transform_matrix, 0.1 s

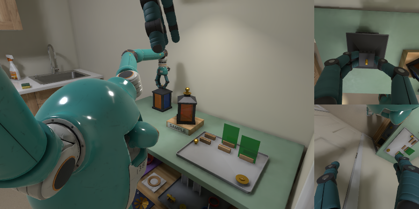R 237 -178 550, 25 0 -97, 0 100 0, 126, tips 0 -75 146, 12 74 147, -12 74 147. L 102 793 177, 0 0 -100, 82 -57 0, 29, tips 0 23 145, 12 -23 146, -12 -23 146. Base. Camera 275 -481 561, -15 91 -38, 99 16 0
right matrix: -0.969 0.000 0.246 0.237 0.001 1.000 0.005 -0.178 -0.246 0.005 -0.969 0.550; gripper: 0.126; thumb: 0.000 -0.075 0.146; index: 0.012 0.074 0.147; middle: -0.012 0.074 0.147
left matrix: 0.567 0.824 -0.004 0.102 0.824 -0.567 -0.002 0.793 -0.004 -0.002 -1.000 0.177; gripper: 0.029; thumb: 0.000 0.023 0.145; index: 0.012 -0.023 0.146; middle: -0.012 -0.023 0.146
base: 0.000 0.000 0.000

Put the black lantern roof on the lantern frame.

right matrix: -0.969 0.000 0.246 0.237 0.001 1.000 0.004 -0.178 -0.246 0.004 -0.969 0.550
left matrix: 0.567 0.824 -0.006 0.102 0.824 -0.567 -0.004 0.793 -0.006 -0.002 -1.000 0.177; gripper: 0.031; thumb: 0.000 0.025 0.145; index: 0.012 -0.025 0.146; middle: -0.012 -0.025 0.146
